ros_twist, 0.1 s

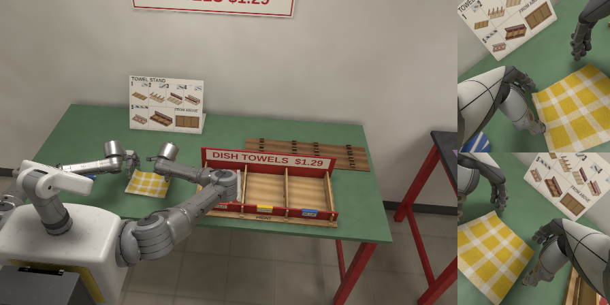R 699 -91 69, -14 6 -99, 97 22 -13, 85, tips 10 1 134, 24 102 136, 6 101 135, -11 102 132. L 702 71 59, -13 -8 -99, -99 0 13, 85, tips 10 0 134, 25 -102 135, 7 -102 135, -12 -102 132. Base. Camera -453 -502 1363, 71 6 -70, 10 -99 1

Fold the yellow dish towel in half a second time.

right_twist: {linear: {x: -0.041, y: -0.023, z: 0.016}, angular: {x: -0.08, y: -0.31, z: 0.53}}
right_gripper: {position: 0.084}
right_thumb: {thumb_x: 0.000, thumb_y: 0.000, thumb_z: 0.000}
right_index: {index_x: 0.000, index_y: 0.000, index_z: 0.000}
right_middle: {middle_x: 0.000, middle_y: 0.000, middle_z: 0.000}
right_ring: {ring_x: 0.000, ring_y: 0.000, ring_z: 0.000}
left_twist: {linear: {x: -0.038, y: -0.003, z: -0.006}, angular: {x: 0.14, y: -0.28, z: -0.07}}
left_gripper: {position: 0.085}
left_thumb: {thumb_x: 0.000, thumb_y: 0.000, thumb_z: 0.000}
left_index: {index_x: 0.000, index_y: 0.000, index_z: 0.000}
left_middle: {middle_x: 0.000, middle_y: 0.000, middle_z: 0.000}
left_ring: {ring_x: 0.000, ring_y: 0.000, ring_z: 0.000}
cmd_vel: {linear: {x: 0.000, y: 0.000}, angular: {z: 0.00}}
